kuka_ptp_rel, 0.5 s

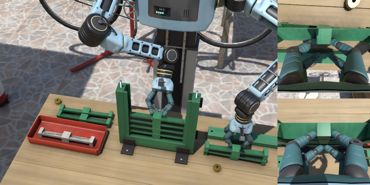R joints 86 7 -123 117 -149 87 37, 401 4 928, 69 -1 -72, 0 -100 1, 31, tips 18 -23 131, 19 24 131, -19 8 127, -19 -8 126. L joints 63 66 -99 103 -111 60 -44, 397 316 822, 0 0 -100, 4 -100 0, 27, tips 19 22 131, 19 -22 131, -19 -17 129, -19 17 129. Torso joints 782. Base. Camera 1379 158 1987, -70 -17 -69, -22 98 -2

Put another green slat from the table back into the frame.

R: PTP_REL {A1 3.14, A2 1.59, A3 3.21, A4 3.60, A5 3.41, A6 1.75, A7 -1.57}
R: GRIP(41.8)
R: SET_thumb({thumb_x 0.0, thumb_y -4.1, thumb_z 0.1})
R: SET_index({index_x 0.0, index_y 3.9, index_z 0.1})
R: SET_middle({middle_x 0.0, middle_y 17.3, middle_z 4.2})
R: SET_ring({ring_x 0.0, ring_y -18.4, ring_z 4.2})
L: PTP_REL {A1 0.26, A2 0.26, A3 0.14, A4 0.46, A5 0.12, A6 0.40, A7 0.05}
L: GRIP(10.4)
L: SET_thumb({thumb_x 0.1, thumb_y -12.7, thumb_z -5.9})
L: SET_index({index_x 0.0, index_y 16.3, index_z -10.3})
L: SET_middle({middle_x 0.0, middle_y 13.9, middle_z -7.9})
L: SET_ring({ring_x 0.0, ring_y -14.3, ring_z -7.5})
